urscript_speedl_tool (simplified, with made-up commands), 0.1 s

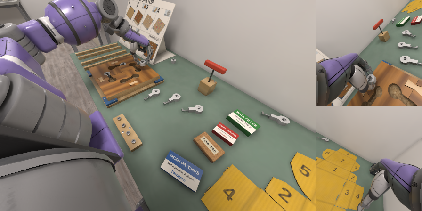R 386 96 -310, 0 100 0, 89 0 46, 96, tips 15 -12 123, 21 106 124, 4 106 125, -13 107 122. L -74 292 531, 1 100 0, -97 1 -24, 22, tips 15 -27 124, 24 -64 125, 6 -64 125, -10 -42 56. Base. Head 53 49. Camera 380, 0 76 66, 100 0 0

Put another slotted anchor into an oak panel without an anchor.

right: speedl(in_tool([0.000, 0.000, 0.000, 0.00, 0.00, 0.00]), a=5)
right: rq_move(0)
right: set_thumb([0.000, 0.000, 0.000])
right: set_index([0.000, 0.000, 0.000])
right: set_middle([0.000, 0.000, 0.000])
right: set_ring([0.000, 0.000, 0.000])
left: speedl(in_tool([-0.009, 0.064, 0.042, -0.02, 0.03, 0.30]), a=5)
left: rq_move(235)
left: set_thumb([0.000, 0.000, 0.000])
left: set_index([0.000, 0.000, 0.000])
left: set_middle([0.000, 0.000, 0.000])
left: set_ring([0.000, 0.000, 0.000])
set_base([0.000, 0.000, 0.00])
set_head([0.00, 0.00])
